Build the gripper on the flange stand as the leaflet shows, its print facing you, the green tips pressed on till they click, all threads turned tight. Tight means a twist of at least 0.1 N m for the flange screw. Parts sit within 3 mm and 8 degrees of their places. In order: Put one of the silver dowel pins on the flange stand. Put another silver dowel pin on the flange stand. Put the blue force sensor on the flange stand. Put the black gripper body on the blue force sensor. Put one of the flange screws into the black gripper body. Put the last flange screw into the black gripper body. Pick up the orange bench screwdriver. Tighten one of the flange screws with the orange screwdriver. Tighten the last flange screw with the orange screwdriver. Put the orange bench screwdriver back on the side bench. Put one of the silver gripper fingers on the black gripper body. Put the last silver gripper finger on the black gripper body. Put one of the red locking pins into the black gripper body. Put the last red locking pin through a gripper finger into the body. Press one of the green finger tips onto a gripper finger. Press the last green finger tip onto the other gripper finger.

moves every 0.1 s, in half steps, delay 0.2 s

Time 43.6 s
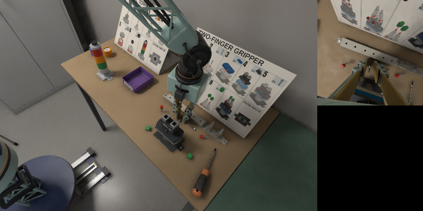C554 R528664358499600500584500446024e447495339

hold
R500500500501500498476
hold
R500500500500500500500
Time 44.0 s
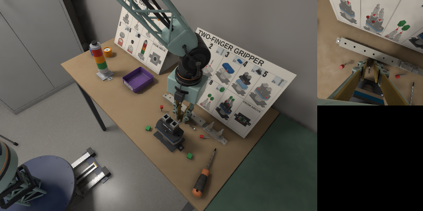C554 R528665358500600500584500446024e447496339

hold
hold
hold
hold
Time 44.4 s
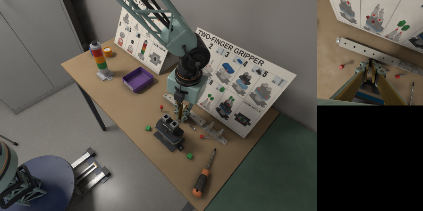C554 R528665358500600500584500446009e447496339

hold
R500492500
R501484498
R512464492504498502500
R527448483507496505500
R548428469516492509500
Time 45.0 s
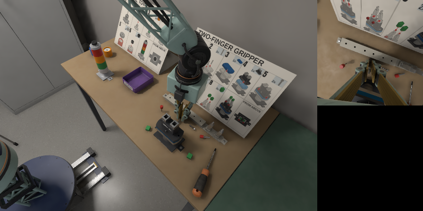C554 R528663358500600500584500446009e446495339

R565420454525484513500
R571420441539476515500
R564426438550472515500
R546436439559468510500
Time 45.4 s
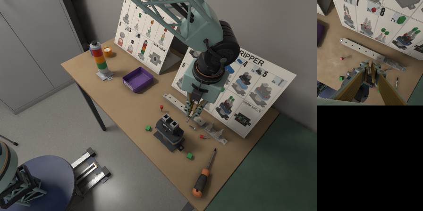C554 R536650352495600508587508452009e448494330

R527446442567464507500
R503460442575462502500
R485472444581462500500
R461484448587464496500
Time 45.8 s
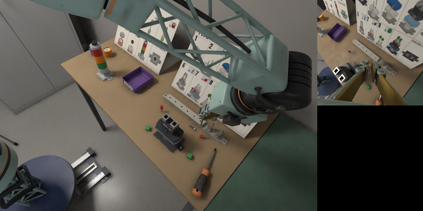C554 R546636340482590539594527480009e456506308

R444496454589466495500
R429508457591472496500
R422518460590478497500
R425524466581486498500
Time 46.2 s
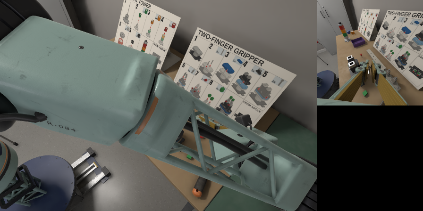C554 R538632328469555577595520524009e462526284

R442526477561492500500
R462524488539494501500
R482518497
R496510498
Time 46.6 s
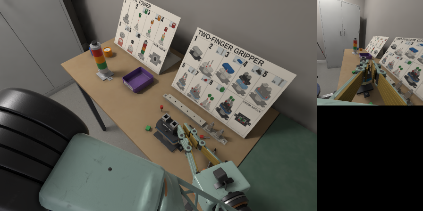C554 R524636322463515592593502537009e464550269

hold
hold
hold
R498502499
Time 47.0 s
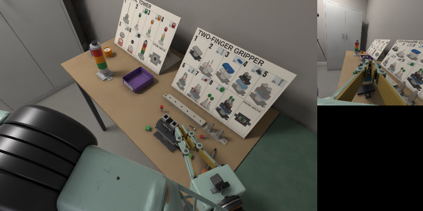C554 R523638322461511591592501539009e465557268

R498506499
R500508500
R500510500
R499510502
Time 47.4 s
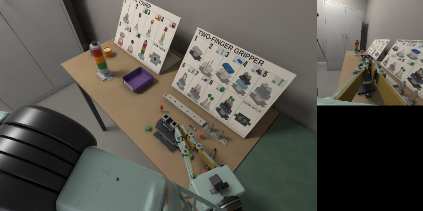C554 R523639322461511592592501539009e465557268

R500510500
R500510500
R500510500
R500512500
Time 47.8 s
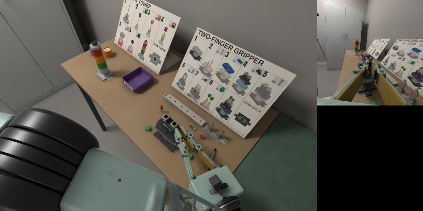C554 R523640322461511592592501539009e466559268

R500512500
R500510500
R500508500500502500500
R500510500
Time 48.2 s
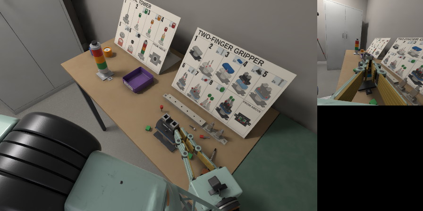C554 R523643322461511592592501539009e466561268

R500510500
R500508500
R500504500
hold
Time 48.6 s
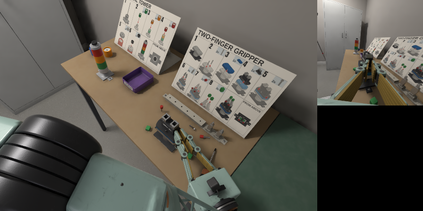C554 R523645322462511592592501538009e466562268

hold
R500500500500498500510
R500500500500498500507
hold
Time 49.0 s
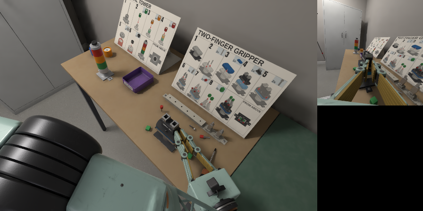C554 R523645322462511592593501538009e466562267

hold
R500496500
R501488498
R504474495496500498500
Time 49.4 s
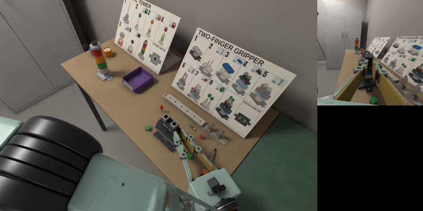C554 R523645322462511592592501538016e466563268

R514462493487500494500
R530456491471500487507
R551466492448498480500
R563480495431498473500
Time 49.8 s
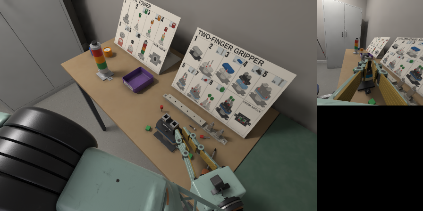C554 R525640321462517591593501538016e465557268

R566496502420496468500
R561508511417494464500
R553520525414490461500
R541534537418484458500
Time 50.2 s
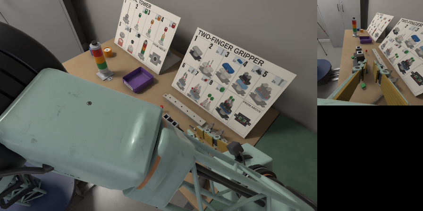C554 R537637320467561573592502539023e463534276

R526544555423478456500
R514552565429472457500
R500556570440470461500
R494556565453472467500
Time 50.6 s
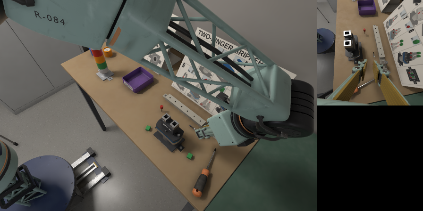C554 R544643327480591536588501548023e457510301

R489550550469478476500
R490536533482484486500
R494522515
R498512504
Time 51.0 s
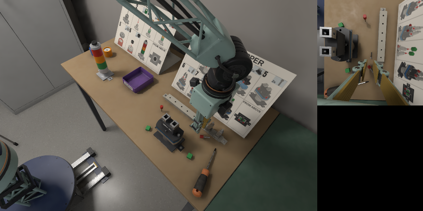C554 R543655340498600503577499564023e452500325

R500504500499500497500
hold
hold
hold
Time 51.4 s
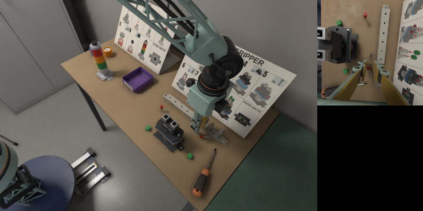C554 R543657341500600501575500566023e451500328

R500502500499498502496
R500506500
R499512502500496500500
R499516502500494500500
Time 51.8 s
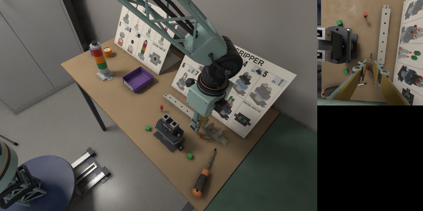C554 R543657341500600500575500566021e451500328

R499522502500494500500
R501528503500496500500
R499526502
R502518501
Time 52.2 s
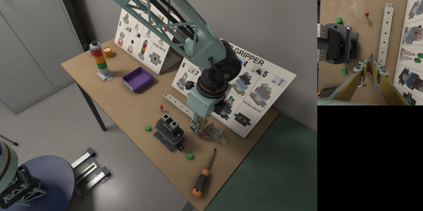C554 R543661341499600500572500569019e452502329

R500510500
R500504500
R500502500500500500481
R500502500
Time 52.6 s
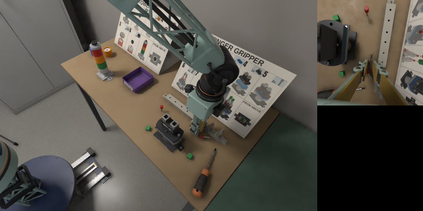C554 R543665342500600500572500569019e454505329

hold
hold
hold
hold
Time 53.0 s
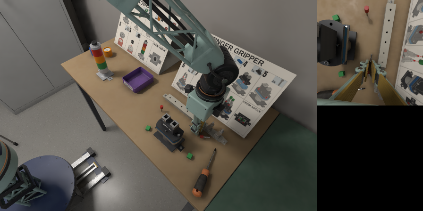C554 R543665342500600500572500569009e454505329

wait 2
R500492500
R500484500
R495468502494500499500
R487454505487502501500
R473442512473504502500
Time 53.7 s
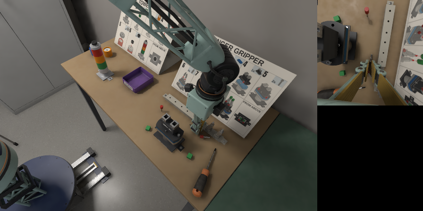C554 R543663342500600500572500569009e453504329

R463438515458506502500
R456434516445508496500
R452432516437508490500
R449434513431508483500
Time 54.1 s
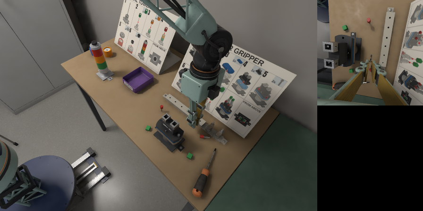C554 R537651344500598482574512566009e447496337

R449436513430506476500
R450436509431500468500
R449434507431494462500
R447436506436488455500
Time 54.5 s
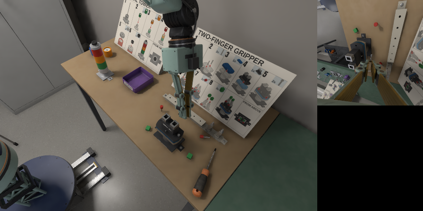C554 R528640346509585448579526555009e438490358

R448438504442480453500
R447440501450472450500
R449442498459466450500
R450450496472462453500
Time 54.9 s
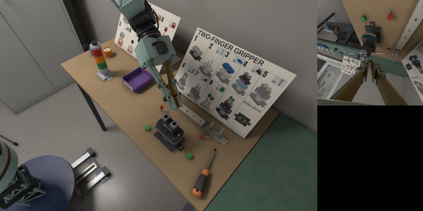C554 R517627347536551422582522553009e427488377

R452460495482460460500
R459480493492464468500
R470504494499472478500
R481530494502484486500
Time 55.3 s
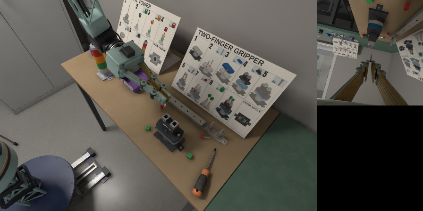C554 R505615346572518433567506574009e420486385

R490552498501494492500
R497568501
R498574499500500500500
R498568499
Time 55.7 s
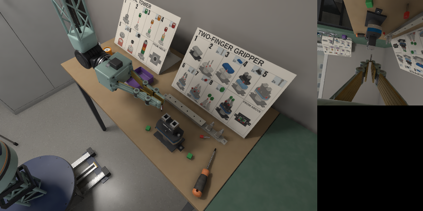C554 R502622345580511442559500581009e424493388

R500558500
R500542500
R500528500
R500514500
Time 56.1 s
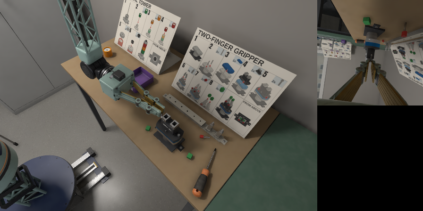C554 R502634345580511442559500581009e430507392

hold
hold
hold
hold
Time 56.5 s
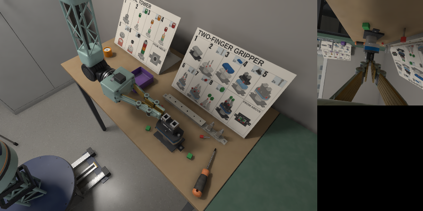C554 R502638345580512442559500581009e432511393

R500504500497500501500
R500508500
R500512500
R500512500
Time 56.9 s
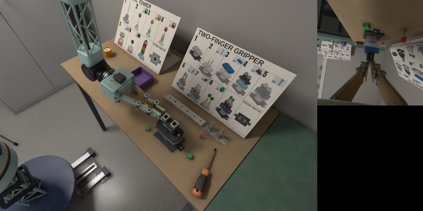C554 R502639345580512442559501581009e432510393

R500512500
R500512500
R500512500
R500512500
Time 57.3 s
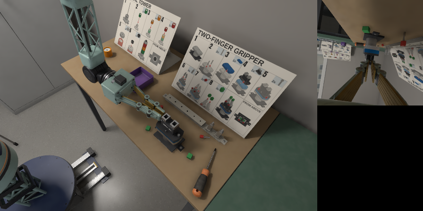C554 R502641345580511442559501581009e432513393

R498512499
R498512499
R500512500
R500510500
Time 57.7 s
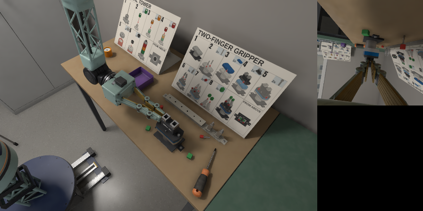C554 R502643345580511442559501581009e433516394

hold
hold
R500500500500500500510
R500500500500500500507
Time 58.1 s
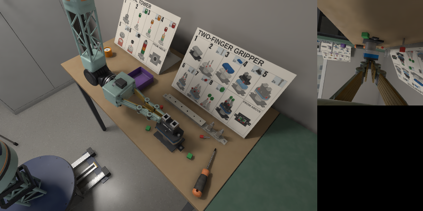C554 R502645345580511442559501581009e434518394

hold
hold
hold
R500488500
R497472501
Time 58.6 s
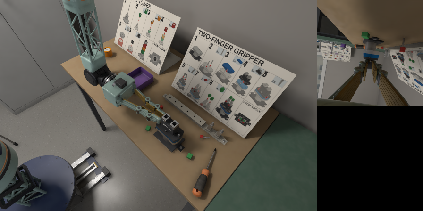C554 R502645345580511442559501581016e434518394

R485448489505504504500
R472432475511508509540
R462426457519512511540
R458438445527516514540
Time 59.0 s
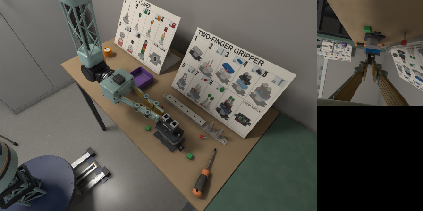C554 R501640345580513441559501581016e432511393

R457448438531520513540
R453450436533522514540
R455456437536524513532
R459460434541528511500
